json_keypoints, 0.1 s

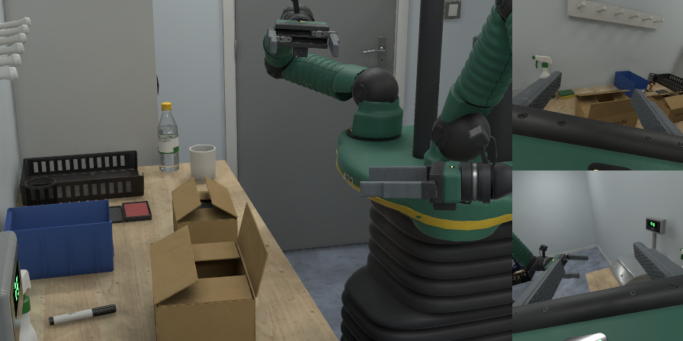R 329 46 533, 28 96 -7, 96 -28 7, 109. L 324 365 362, 86 -51 -7, -52 -85 -12, 110. Camera 871 1533 809, -27 -91 -32, -96 29 -1
{"right": {"points": [295.6, -68.5, 541.6, 267.4, 64.2, 528.8, 391.3, 28.4, 537.5]}, "left": {"points": [221.1, 426.6, 370.4, 290.1, 310.0, 354.4, 357.4, 420.2, 369.4]}}

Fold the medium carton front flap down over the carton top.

{"right": {"points": [304.9, -58.2, 535.9, 300.0, 68.9, 521.1, 384.8, 41.3, 525.4]}, "left": {"points": [221.1, 426.9, 370.1, 290.1, 310.2, 354.2, 357.5, 420.4, 369.2]}}
